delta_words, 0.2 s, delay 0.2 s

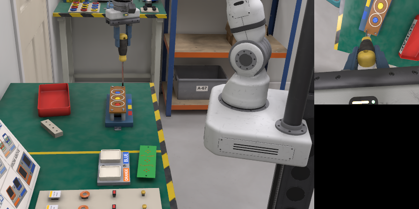R -106 462 1396, 0 100 1, -88 0 -48, 31. Base. Camera 691, 2 45 89, 100 -4 0

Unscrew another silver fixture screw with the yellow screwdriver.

R left 2 down 2 near 2 ccw 54 close 31 B500500500
